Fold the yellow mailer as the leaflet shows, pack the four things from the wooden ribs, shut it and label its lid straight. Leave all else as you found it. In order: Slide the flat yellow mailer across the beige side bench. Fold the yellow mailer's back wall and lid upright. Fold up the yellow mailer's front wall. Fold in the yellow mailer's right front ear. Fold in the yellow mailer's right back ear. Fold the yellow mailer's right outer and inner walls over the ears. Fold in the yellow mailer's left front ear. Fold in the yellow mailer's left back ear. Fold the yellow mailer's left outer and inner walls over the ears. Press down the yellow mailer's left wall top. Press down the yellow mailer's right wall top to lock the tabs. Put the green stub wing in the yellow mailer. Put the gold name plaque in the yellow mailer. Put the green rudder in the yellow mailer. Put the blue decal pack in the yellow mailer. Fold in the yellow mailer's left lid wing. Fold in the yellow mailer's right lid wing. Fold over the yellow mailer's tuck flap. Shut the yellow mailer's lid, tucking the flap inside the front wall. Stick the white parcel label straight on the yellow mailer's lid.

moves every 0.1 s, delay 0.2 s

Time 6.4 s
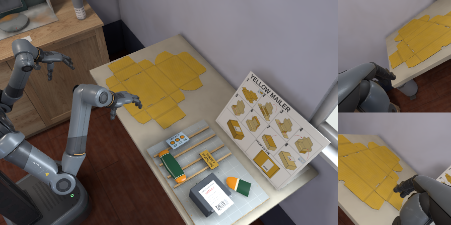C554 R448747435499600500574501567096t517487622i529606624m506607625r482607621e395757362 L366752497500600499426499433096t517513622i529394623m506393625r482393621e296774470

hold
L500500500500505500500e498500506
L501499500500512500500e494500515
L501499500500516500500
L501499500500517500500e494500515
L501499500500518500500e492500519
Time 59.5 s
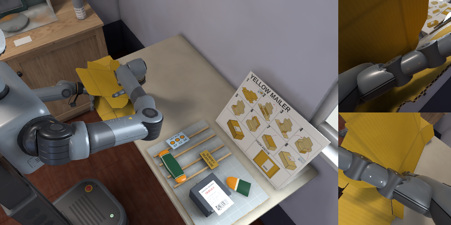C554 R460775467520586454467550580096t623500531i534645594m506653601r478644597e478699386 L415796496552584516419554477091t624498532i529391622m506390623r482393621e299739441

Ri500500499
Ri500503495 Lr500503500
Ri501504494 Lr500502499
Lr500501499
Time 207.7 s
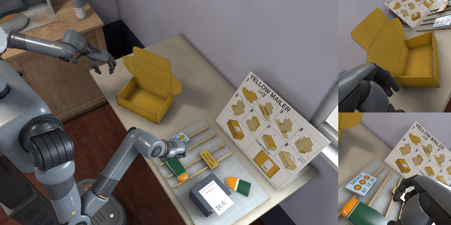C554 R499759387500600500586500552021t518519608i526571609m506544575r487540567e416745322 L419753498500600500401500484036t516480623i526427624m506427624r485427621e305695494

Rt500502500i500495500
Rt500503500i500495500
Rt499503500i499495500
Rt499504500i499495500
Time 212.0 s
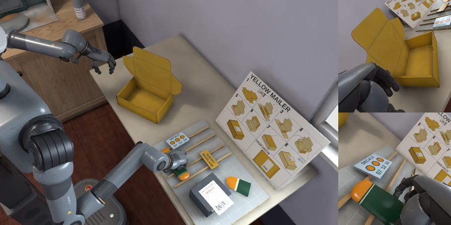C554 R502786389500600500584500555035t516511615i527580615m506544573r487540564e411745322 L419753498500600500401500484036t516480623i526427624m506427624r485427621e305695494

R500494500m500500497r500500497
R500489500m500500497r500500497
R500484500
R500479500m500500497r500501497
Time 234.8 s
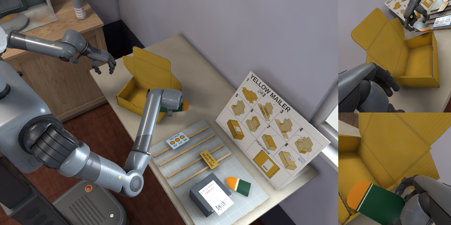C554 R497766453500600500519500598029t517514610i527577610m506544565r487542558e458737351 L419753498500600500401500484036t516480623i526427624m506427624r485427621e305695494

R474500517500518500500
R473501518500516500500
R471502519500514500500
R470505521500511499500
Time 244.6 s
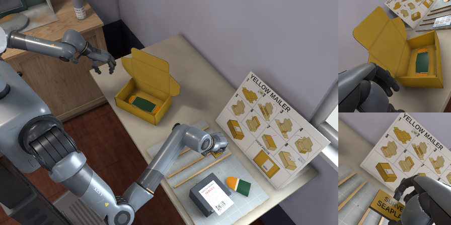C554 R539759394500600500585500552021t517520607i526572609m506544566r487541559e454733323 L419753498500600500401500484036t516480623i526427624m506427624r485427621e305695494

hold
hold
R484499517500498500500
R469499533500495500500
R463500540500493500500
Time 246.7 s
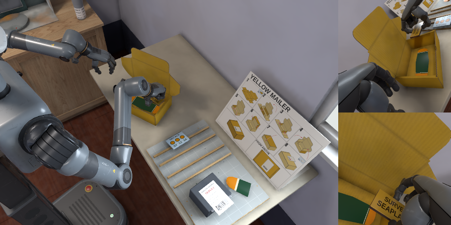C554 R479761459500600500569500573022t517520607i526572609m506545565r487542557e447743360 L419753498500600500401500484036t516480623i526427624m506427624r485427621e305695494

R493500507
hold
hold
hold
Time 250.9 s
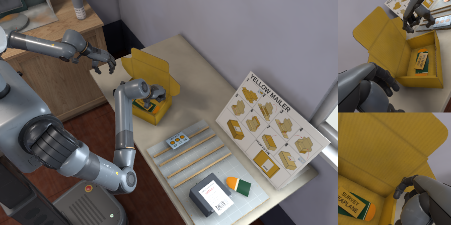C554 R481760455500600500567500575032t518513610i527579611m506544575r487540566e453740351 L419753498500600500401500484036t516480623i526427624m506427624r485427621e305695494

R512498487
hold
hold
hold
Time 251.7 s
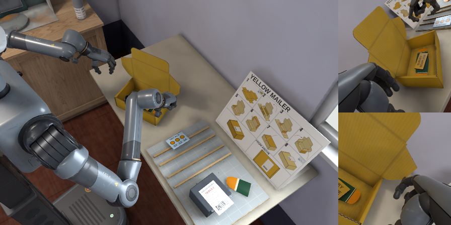C554 R491758444500600500562500578032t518513610i527579611m506544575r487540566e455738341 L419753498500600500401500484036t516480623i526427624m506427624r485427621e305695494

R540502463500497500500t500495508
R539502463500497500500i500502503
R538502464500497500500
R538502464500497500500t500499500
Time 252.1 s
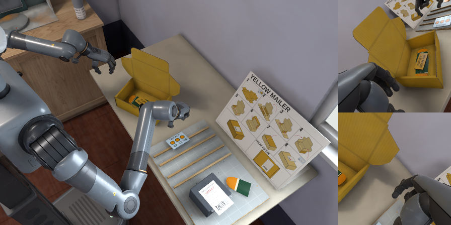C554 R506759429500600500559500581043t516505621i527586622m506544575r487540566e457734330 L419752498500600500401500484036t516480623i526427624m506427624r485427621e305695494

R539502463499497500500
R539503463499498500500
R539502464500498500500t500499500
R539502464500497499500
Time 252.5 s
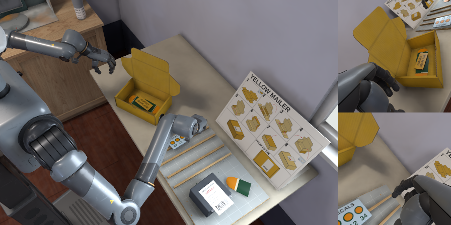C554 R523760412500600500555500583045t517504622i527589624m506544575r487540566e459728321 L419753498500600500401500484036t516480623i526427624m506427624r485427621e305695494

R539502464500497499500
R539502464500497500500
R539502463500497500500
R539502463500497500500
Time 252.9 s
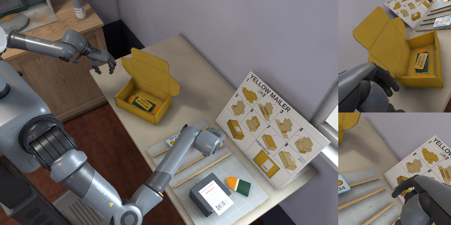C554 R540762396500600500551500586046t517504622i527589624m506544575r487540566e462722317 L419753498500600500401500484036t516480623i526427624m506427624r485427621e305695494

R538502464500498500500
R538502464499498500500
R538503464499497500500
R538502465499497499500
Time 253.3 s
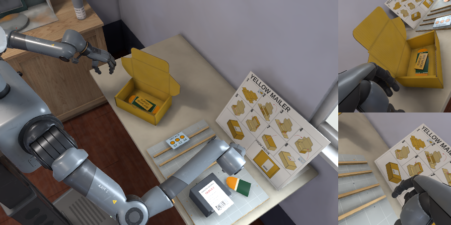C554 R557762380499600501548500588046t517504622i527589624m506544575r487540566e468716319 L419752498500600500401500484036t516480623i526427624m506427624r485427621e305695494

R536502467500498499500
R522502478
R507501492499499500500
R500500498
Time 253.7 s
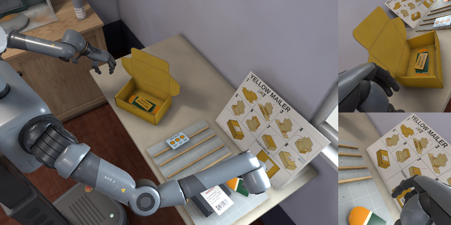C554 R573763365500600501544499590046t517504622i527589624m506544575r487540566e478708329 L419752498500600500401500484036t516480623i526427624m506427624r485427621e305695494

hold
hold
hold
R501501500
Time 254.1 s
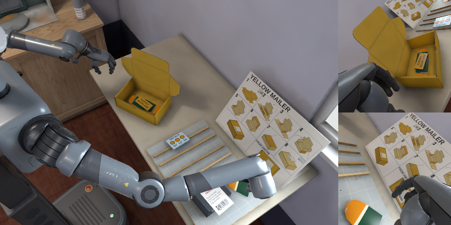C554 R574763363500600500543500590046t517503622i527589624m506544575r487540566e480706332 L419753498500600500401500484036t516480623i526427624m506427624r485427621e305695494

R501501500
hold
hold
R492513504
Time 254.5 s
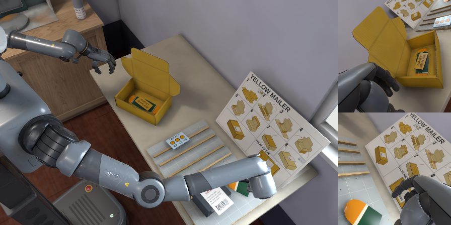C554 R575764363500600500543500590046t517503622i527589624m506544575r487540566e480706332 L419753498500600500401500484036t516480623i526427624m506427624r485427621e305695494

R485526508
R485530508
R489526505
R493524503
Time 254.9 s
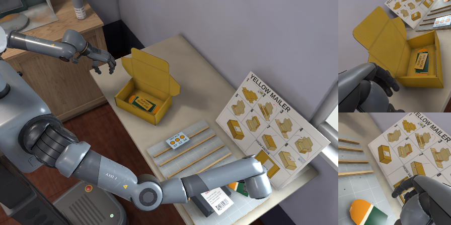C554 R572768364500600500543500590046t517503622i527589624m506544575r487540566e477710330 L419753498500600500401500484036t516480623i526427624m506427624r485427621e305695494

R498522501
R500521501
R500519501
R499512500
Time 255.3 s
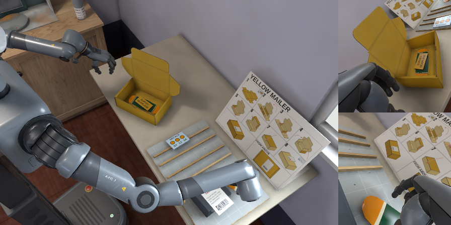C554 R569780366500600500543500590046t517503622i527589624m506544575r487540566e475714332 L419752498500600500401500484036t516480623i526427624m506427624r485427621e305695494

hold
R499504499
hold
Rt501502498i500497496
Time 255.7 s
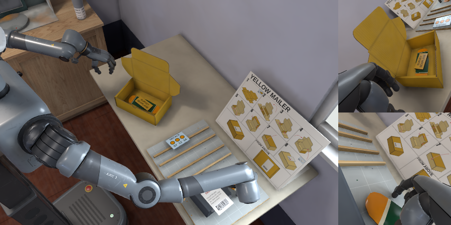C554 R568784366500600500543500590046t516503622i527589624m506544575r487540566e476715335 L419752498500600500401500484036t516480623i526427624m506427624r485427621e305695494

R500507499t501505493i500495493
R500509500i500495493
R500510501t500506493i500496493
R500510501t500506493i500496493
Rt500507493i500495493
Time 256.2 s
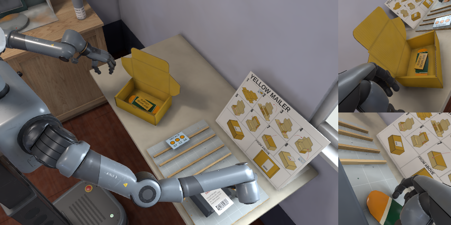C554 R568786366500600499543501590041t517506617i527584618m506544575r487540566e476714336 L419752498500600500401500484036t516480623i526427624m506427624r485427621e305695494

Rt500506495i500495496
Rt500502501i500498501
Rt500503502i499495501m500500498r500500498
Rm500500497r500500497
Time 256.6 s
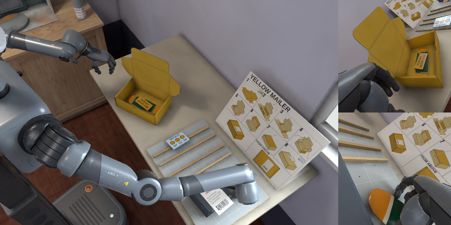C554 R568788366500600499543501590033t517513609i527580610m506544575r487540566e477715337 L419753498500600500401500484036t516480623i526427624m506427624r485427621e305695494

Rt501505500i500494499
Rm500500497r500500497
Ri500495499m500500497r500500497
hold
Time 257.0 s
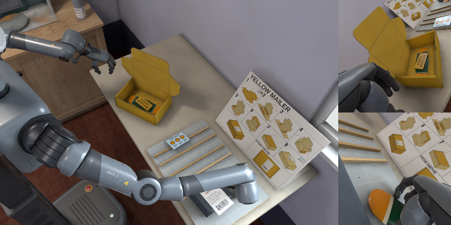C554 R569787366500600500543500590033t516512611i527580611m506544572r487540564e477715337 L419752498500600500401500484036t516480623i526427624m506427624r485427621e305695494

R500499499m500500497r500500497
R499494499
R500489499m500500497r500501498
R500483499
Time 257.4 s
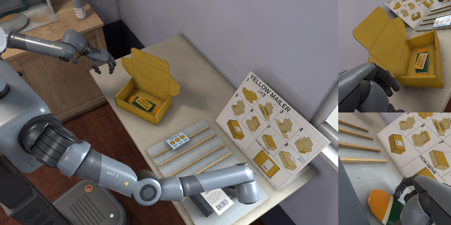C554 R569787366500600500543500590031t517513611i527578611m506544568r487540560e477715336 L419753498500600500401500484036t516480623i526427624m506427624r485427621e305695494

R500477499
R499471500
R498466502
R495464505
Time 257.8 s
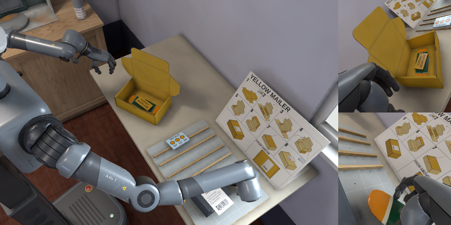C554 R569779366500600500543500590031t517513611i527578611m506544566r487541559e475715332 L419752498500600500401500484036t516480623i526427624m506427624r485427621e305695494

R488470511500501500500e493497479
R481478519
R472488527
R467494533501501500500
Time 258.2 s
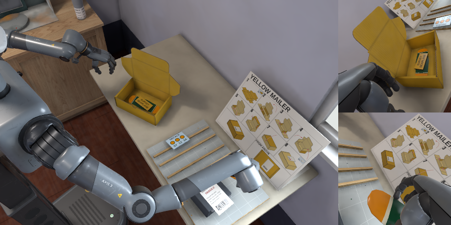C554 R566766368500600500544500590031t517513611i527578611m506544566r487541559e473713323 L419753498500600500401500484036t516480623i526427624m506427624r485427621e305695494

R464498536
R463498537500501500500
R463499538500502501500
R463499538
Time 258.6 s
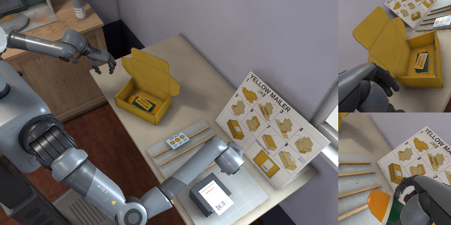C554 R551762384501600500545500589031t517513611i527578611m506544566r487541559e466717317 L419753498500600500401500484036t516480623i526427624m506427624r485427621e305695494

R463499537501501500500
R463499537501501500500
R463499537
R463498537500501500500
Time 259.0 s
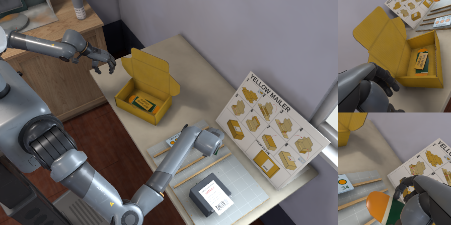C554 R535762401500600500547500588031t517513611i527578611m506544566r487541559e462721317 L419753498500600500401500484036t516480623i526427624m506427624r485427621e305695494

R463498537500502500500
R463499537
R463499537501501501500
R463498537
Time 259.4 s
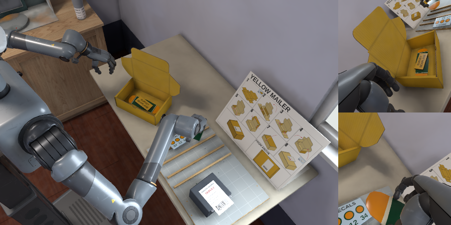C554 R519761417500600500549500587031t517513611i527578611m506544566r487541559e460727321 L419753498500600500401500484036t516480623i526427624m506427624r485427621e305695494

R463499537500501500500
R463499537
R463500537500501500500
R463501537
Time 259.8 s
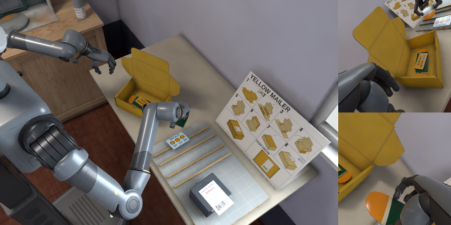C554 R505761432500600500551500586031t517513611i527578611m506544566r487541559e459732330 L419752498500600500401500484036t516480623i526427624m506427624r485427621e305695494

R463502536
R463502536
R462503537
R462503537
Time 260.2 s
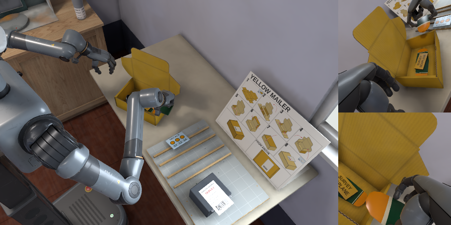C554 R487761450500600500551500586031t517513611i527578611m506544566r487541559e458737343 L419753498500600500401500484036t516480623i526427624m506427624r485427621e305695494

R463503536
R465503534
R478502521
hold
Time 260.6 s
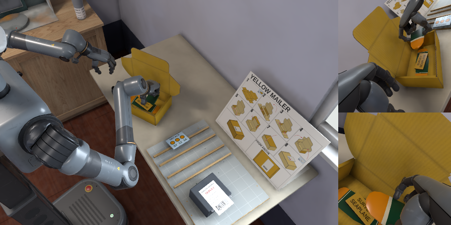C554 R473762465500600500551500586031t517513611i527578611m506544566r487541559e454739358 L419753498500600500401500484036t516480623i526427624m506427624r485427621e305695494

hold
hold
hold
R496514508
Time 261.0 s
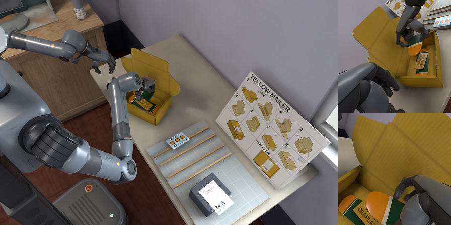C554 R467763470500600500551500586031t517513611i527578611m506544566r487541559e452740363 L419752498500600500401500484036t516480623i526427624m506427624r485427621e305695494

R493529514
R495535511
R499534504
R500529499
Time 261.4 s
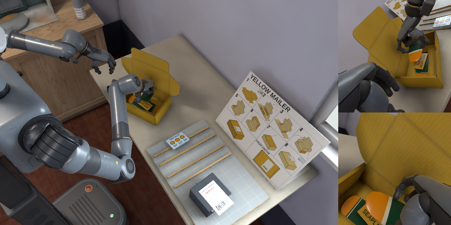C554 R466771474500600500551500586031t517513611i527578611m506544566r487541559e451740364 L419753498500600500401500484036t516480623i526427624m506427624r485427621e305695494

R500523499
R500519499
R500515500
R500509500
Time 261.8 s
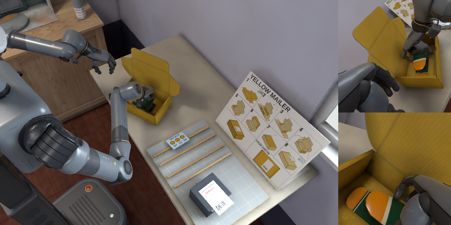C554 R466783474500600500551500586031t517513611i527578611m506544566r487541559e448742364 L419752498500600500401500484036t516480623i526427624m506427624r485427621e305695494

hold
hold
hold
Rt500503500i500497500m500501499r500501499
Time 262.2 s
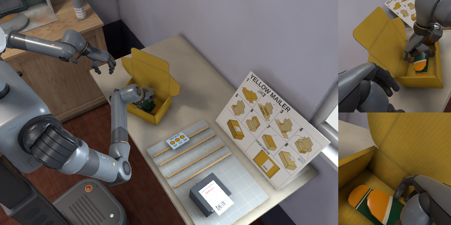C554 R466785474500600501551499586031t517513610i527578611m506544566r487541559e447742363 L419752498500600500401500484036t516480623i526427624m506427624r485427621e305695494

R500503499t500501500i500499500m500500499r500500499
R500502499t500500501i500501501m500499500r500499500e504499500
R500500499t500499502i500502502m500499501r500499501
R500499499t500498504i500503504
R500498500t500497504i500503504
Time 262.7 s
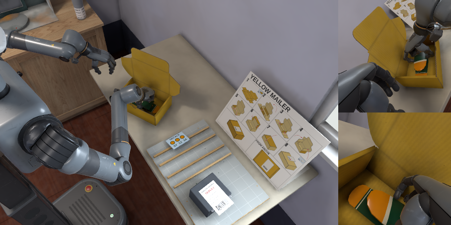C554 R466785474500600501551499586032t517513610i527579611m506544565r487541558e448742363 L419753498500600500401500484036t516480623i526427624m506427624r485427621e305695494

Rt500495507i500506509m500500501r500500501
R500494500t500495507i500506508m500500505r500500504
R500477499t500495505m500500506r500499506
R500459499500501500500m500500506
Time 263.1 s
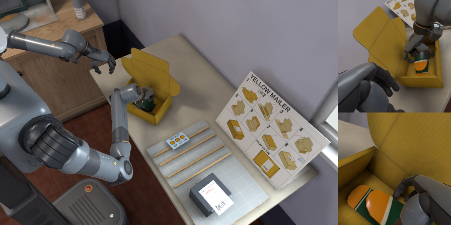C554 R466784474500600500551500586039t517508617i527585619m506543567r487541559e448742363 L419752498500600500401500484036t516480623i526427624m506427624r485427621e305695494

R501454496m500501504r500500504
R504457492500502500500
R510465484499504500500
R517474476499505500500m500500501
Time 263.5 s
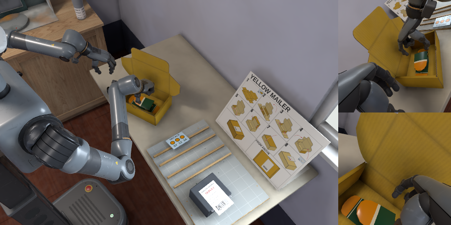C554 R466768473500600501552499585044t517505621i527588622m506544574r487540566e451741364 L419753498500600500401500484036t516480623i526427624m506427624r485427621e305695494

R523484468500507500500
R526491462500509500500e504500471
R527494459499509500500
R528495458500509500500
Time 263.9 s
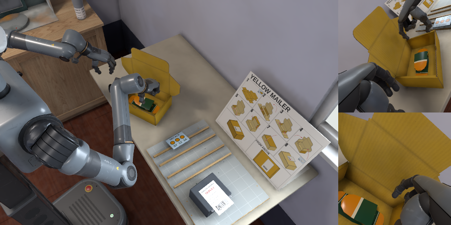C554 R474758461500600501560499580045t517504621i527588622m506544575r487541566e453740358 L419753498500600500401500484036t516480623i526427624m506427624r485427621e305695494

R529495458500510500500
R527495461499509500500
R516497476499505500500
hold
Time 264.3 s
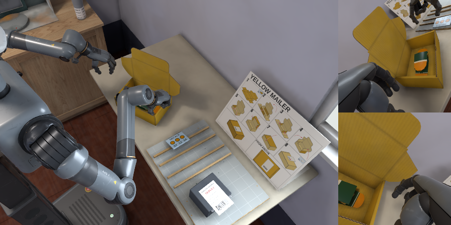C554 R486755443500600501571499571045t517504621i527588622m506544575r487541566e452740344 L419753498500600500401500484036t516480623i526427624m506427624r485427621e305695494

R500500501
hold
hold
hold
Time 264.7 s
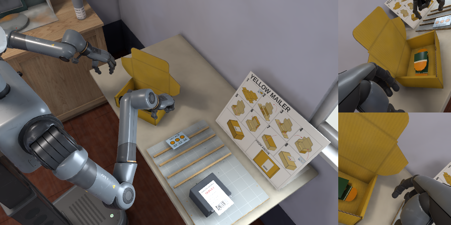C554 R488755439500600500573500569045t517504621i527588622m506544575r487541566e452740340 L419753498500600500401500484036t516480623i526427624m506427624r485427621e305695494

hold
R499499500
hold
hold
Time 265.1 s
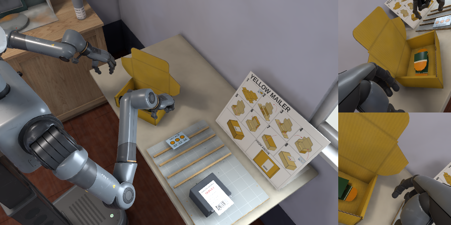C554 R488755439500600500573500569045t517504621i527588622m506544575r487541566e452740340 L419752498500600500401500484036t516480623i526427624m506427624r485427621e305695494

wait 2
Ri500501501m500500501
Rt500496502i500506502m500501512
Rt500491502i501509502m500514533
Rt501487502i501512501m500544546
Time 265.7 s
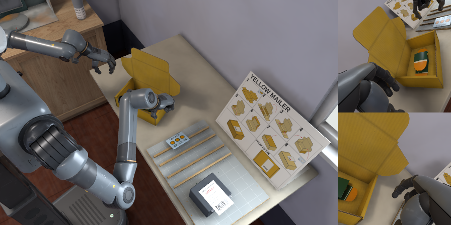C554 R488755439500600500573500569045t517504621i527589623m506544575r487541566e452740340 L419753498500600500401500484036t516480623i526427624m506427624r485427621e305695494

Rt501488500i501510500m500558537
Rm500544517
Rt500496499i500505499m500524501
Rm500511499
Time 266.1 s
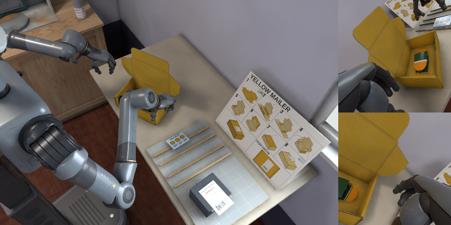C554 R488755439500600500573500569090t517490623i529603624m506590625r487541566e452740340 L419753498500600500401500484036t516480623i526427624m506427624r485427621e305695494

R500500500
R505503495500502500500
R516509482500504500500
R526515470500505500500
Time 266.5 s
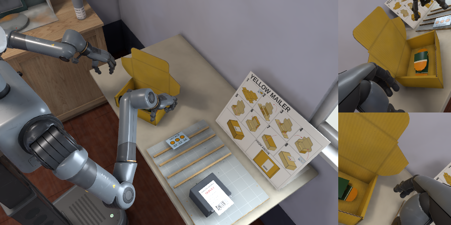C554 R488755439500600500573500569096t517487622i529607623m506607625r487541566e452740340 L419753498500600500401500484036t516480623i526427624m506427624r485427621e305695494

R529517465500505500500
R529517465500506500500
R529517466500506500500e495494476
R525515472500505500500
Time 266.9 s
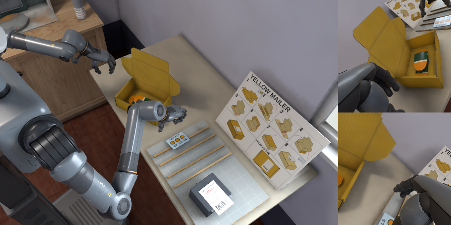C554 R499761426500600500578500563096t517487622i529607623m506607625r487541566e449739332 L419752498500600500401500484036t516480623i526427624m506427624r485427621e305695494

R513508485
R503502496
hold
hold
